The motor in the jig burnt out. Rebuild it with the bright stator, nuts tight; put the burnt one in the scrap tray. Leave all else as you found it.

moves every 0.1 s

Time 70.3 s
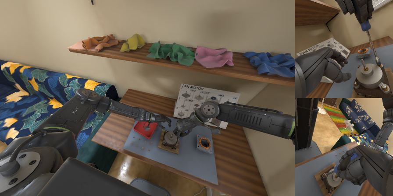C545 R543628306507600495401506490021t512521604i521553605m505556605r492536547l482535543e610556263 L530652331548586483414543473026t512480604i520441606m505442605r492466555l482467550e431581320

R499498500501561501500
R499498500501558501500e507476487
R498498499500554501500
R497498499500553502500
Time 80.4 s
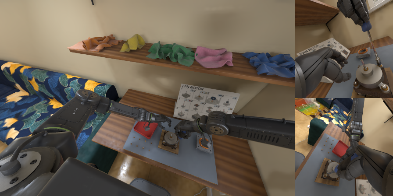C545 R543629306503600493415506552020t513522604i521553606m505556605r492536547l482535543e615552257 L530653331548586483414543473026t512480604i520441606m505442605r492466555l482467550e431582320

R501501497499441502500
R502501497499433502500
R501501497499433502500
R500501498499441502500
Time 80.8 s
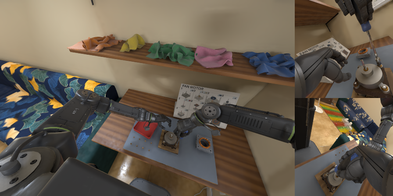C545 R543628306506600495401506486020t513522604i521553606m505556605r492536547l482535543e611560263 L530652331548586483414543473026t512480604i520441606m505442605r492466555l482467550e430581321

R499499498499461501500
R499497498500483501500
R499496498500504500500
R499496498500518500500e509494490
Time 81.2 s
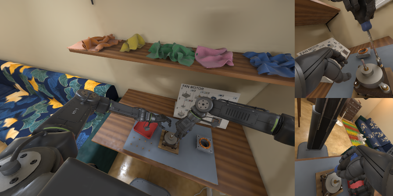C545 R543628305506600497410504457020t513521604i521553606m505556605r492536547l482535543e607562266 L530652331548586483414543473026t512480604i520441606m505442605r492466555l482467550e431581320

R499496499500536500500e516491481
R498498500500553500500e519487476
R498498500500563500500
R498498500500565501500
